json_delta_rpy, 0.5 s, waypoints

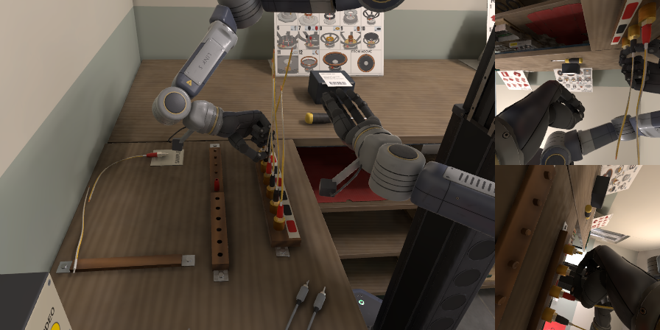R 300 -124 59, -67 55 -50, -63 -77 0, 0, tips 17 36 106, 19 56 108, 7 44 67, -10 40 60, -21 40 54. L 197 -104 196, 34 -82 46, 48 57 66, 0, tips 15 -41 123, 22 -51 126, 4 -50 125, -12 -51 122, -27 -53 109. Base. Camera 466 543 493, -14 -82 -56, -99 15 3

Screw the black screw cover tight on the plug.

{"right": {"position": {"x": 7.4, "y": 3.1, "z": -2.0}, "rotation": {"roll": 0.1, "pitch": -0.1, "yaw": -47.1}, "thumb": {"thumb_x": 3.1, "thumb_y": 18.4, "thumb_z": -11.4}, "index": {"index_x": 4.0, "index_y": -17.9, "index_z": -12.4}, "middle": {"middle_x": 0.0, "middle_y": 0.0, "middle_z": -4.0}, "ring": {"ring_x": 0.0, "ring_y": 0.0, "ring_z": -2.2}, "little": {"little_x": -0.2, "little_y": 0.9, "little_z": -2.7}}, "left": {"position": {"x": -0.3, "y": -1.3, "z": -0.1}, "thumb": {"thumb_x": 0.1, "thumb_y": -2.3, "thumb_z": -0.6}, "index": {"index_x": -0.9, "index_y": 3.1, "index_z": -1.1}, "middle": {"middle_x": 0.1, "middle_y": 0.5, "middle_z": -0.3}, "ring": {"ring_x": 0.0, "ring_y": -0.2, "ring_z": 0.0}, "little": {"little_x": 0.3, "little_y": -0.1, "little_z": -0.1}}, "base": {"forward": 0.1, "left": 0.0, "turn_left": 0.0}}
